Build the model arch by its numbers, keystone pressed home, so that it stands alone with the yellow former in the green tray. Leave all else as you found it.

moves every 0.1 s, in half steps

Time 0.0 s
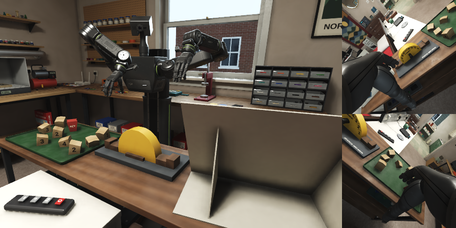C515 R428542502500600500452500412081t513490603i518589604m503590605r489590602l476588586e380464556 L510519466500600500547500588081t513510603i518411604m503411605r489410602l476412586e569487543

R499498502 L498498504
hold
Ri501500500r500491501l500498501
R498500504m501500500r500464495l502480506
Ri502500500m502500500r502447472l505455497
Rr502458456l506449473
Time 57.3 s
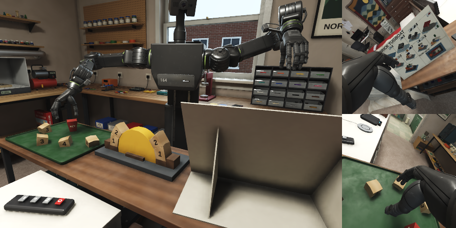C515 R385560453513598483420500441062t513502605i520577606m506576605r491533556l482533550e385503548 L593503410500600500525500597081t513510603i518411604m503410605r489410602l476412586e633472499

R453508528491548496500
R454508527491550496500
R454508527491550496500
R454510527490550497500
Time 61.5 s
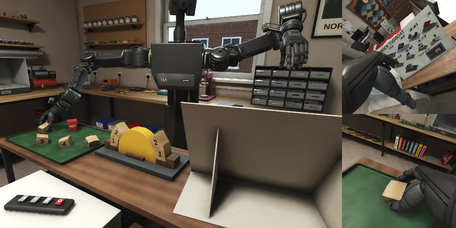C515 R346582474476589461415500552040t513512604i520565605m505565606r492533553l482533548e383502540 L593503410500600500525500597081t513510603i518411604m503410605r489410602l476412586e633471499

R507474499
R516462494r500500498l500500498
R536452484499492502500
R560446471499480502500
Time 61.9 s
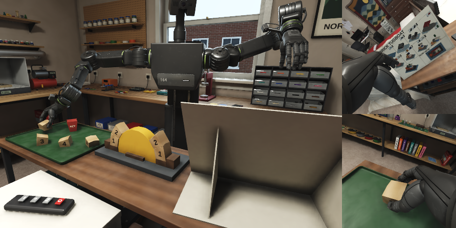C515 R349577472477589461414500551040t513512604i520565605m505565606r492533550l482533545e384502543 L593503410500600500525500597081t513510603i518411604m503411605r489410602l476412586e633471499

R578448462500466500500r500501499l500501499
R584452460500456500500
R583458462500452500500
R580462463500448500500
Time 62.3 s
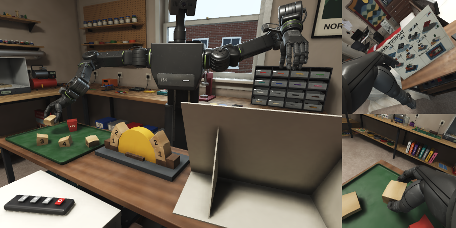C515 R362569466485589457405500532040t513512604i520565605m505565606r492534549l482534545e385501546 L593503410500600500525500597081t513510603i518411604m503410605r489410602l476412586e633471499

R578464462500448500500i499496500r500501499
R578466462500448500500
R579466460503450499500
R576468461510450498500
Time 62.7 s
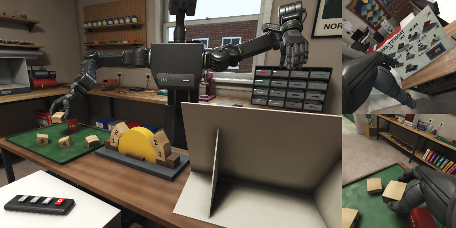C515 R375563459498590455400499504040t513512604i520565606m505564606r492535549l482534544e385501548 L593503410500600500525500597081t513510603i518411604m503410605r489410602l476412586e633471499

R576468461515452501500
R574468462519452502500
R574470462520452505500
R575470460520452505500
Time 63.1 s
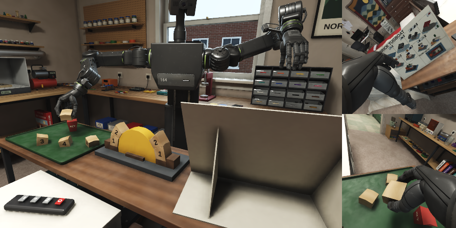C515 R387558453508593465403499476040t513512604i520565606m505564606r492535549l482534544e384500544 L593503410500600500525500597081t513510603i518411604m503410605r489410602l476412586e633471499

R575470460519454507500
R576470461519454507500
R576470461518454509500
R576470461517452510500
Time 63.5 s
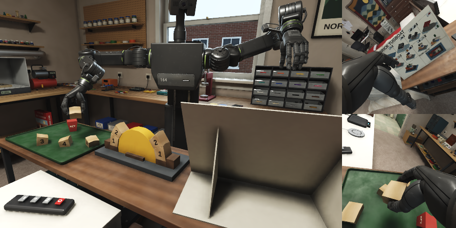C515 R400554446511597479412500452040t513512604i520565606m505564606r492535549l482534544e382499535 L593503410500600500525500597081t513510603i518411604m503410605r489410602l476412586e633471499

R576472461517452510500
R576472461516452512500
R578472462515454514500e502478421
R578472462513454515500e506476419
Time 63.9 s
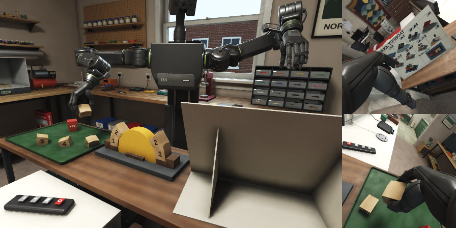C515 R412550440508599491428500430040t513512604i520565606m505564606r492535549l482534544e382497522 L593503410500600500525500597081t513510603i518411604m503410605r489410602l476412586e633471499

R581474461513456515500e512466410
R585474461514458518500e518454402
R598474454515466520500e536430375
R612472447516478523500e575392341
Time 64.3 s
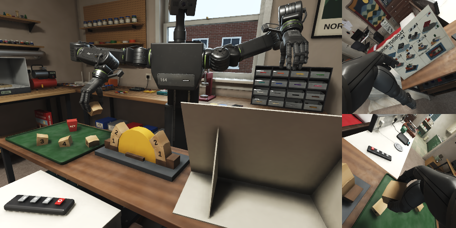C515 R426546433500600500447500415040t513512604i520565606m505564606r492535549l482534544e384490506 L593503410500600500525500597081t513510603i518411604m503411605r489410602l476412586e633471499

R624474440516490528500e615364322
R630478438516498532500e654362323
R630494438516500532500e681382341
R626516441515500529500e697414362
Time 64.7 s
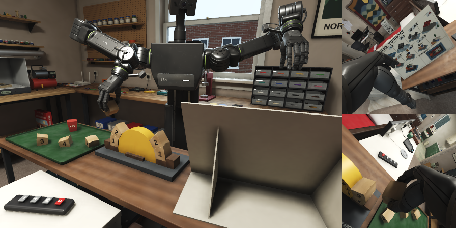C515 R446543423484598510451500413040t513512604i520565606m505564606r492535549l482534544e405469477 L593503410500600500525500597081t513510603i518411604m503410605r489410602l476412586e633471499

R605538453511500523500e680448394
R570554469e637478428
R536552486e587496458
R512534497
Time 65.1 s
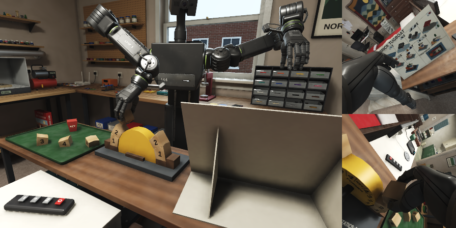C515 R459550416473595515450500413040t513512604i520565606m505564606r492535549l482534544e430463463 L594503410500600500525500597081t513510603i518411604m503411605r489410602l476412586e633471499

hold
R501504503500500500500
hold
hold
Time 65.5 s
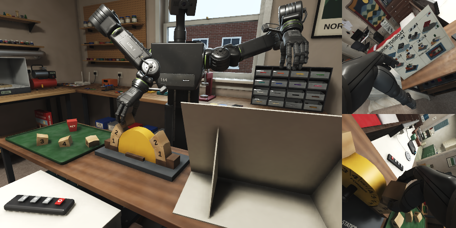C515 R460552416473595515450500413040t513512604i520565606m505564606r492535549l482534544e432463461 L593503410500600500525500597081t513510603i518411604m503411605r489410602l476412586e633471499

R497508501500498500500
R495516502503496499500
R493522501
R495520502503498499500
